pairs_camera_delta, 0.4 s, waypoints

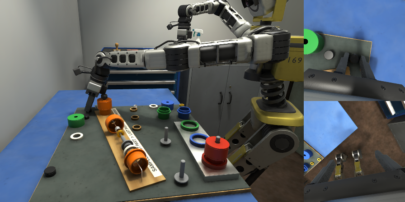R 166 -267 1073, -3 93 35, 31 -33 89, 110. L -263 23 809, -40 87 29, -8 -35 93, 31. Base. Camera 1170, 3 -93 -35

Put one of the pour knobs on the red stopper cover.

R: position x=+0 y=+0 z=+0 | L: position x=+0 y=+4 z=+1 | base forward=+0 left=+0 turn_left=+0.0
